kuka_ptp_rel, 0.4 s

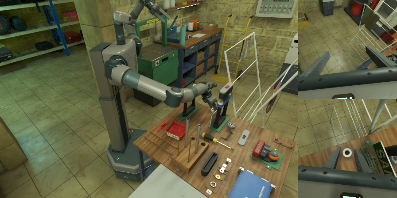R joints 76 20 -95 80 -117 54 35, 757 -10 855, 39 25 -89, 55 -83 0, 48. L joints 68 117 -6 125 -67 92 62, 301 529 1426, 74 14 -66, 46 -82 34, 128. Torso joints 749. Base. Camera 566 -1174 1709, -23 80 -56, 97 23 -7

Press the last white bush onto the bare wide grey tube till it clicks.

R: PTP_REL {A1 0.16, A2 0.02, A3 -0.33, A4 -0.05, A5 0.30, A6 -0.30, A7 -0.26}
L: PTP_REL {A1 -0.06, A2 -0.01, A3 0.04, A4 0.00, A5 -0.01, A6 -0.01, A7 0.01}
